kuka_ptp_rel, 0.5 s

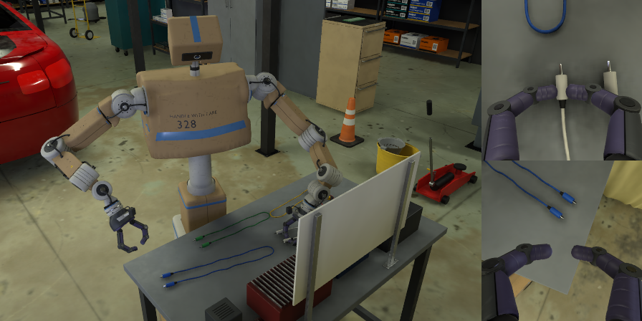R joints 7 62 -22 114 -48 -19 153, 382 -312 101, 47 39 -79, 64 -77 0, 22, tips 0 -19 130, 0 19 131. L joints 43 33 -50 57 -69 -4 97, 413 232 1, 4 -53 -85, -100 -8 0, 8, tips 0 13 129, 0 -12 130. Torso joints 631. Base. Camera 1568 -352 1054, -83 29 -48, 33 94 -1

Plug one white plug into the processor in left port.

R: PTP_REL {A1 -0.07, A2 0.04, A3 0.03, A4 0.06, A5 0.05, A6 0.00, A7 0.01}
L: PTP_REL {A1 -4.00, A2 4.51, A3 6.36, A4 13.22, A5 -1.55, A6 -3.38, A7 12.19}
L: GRIP(0.0)
L: SET_thumb({thumb_x 0.0, thumb_y 5.6, thumb_z 5.3})
L: SET_index({index_x 0.0, index_y -8.8, index_z 8.5})
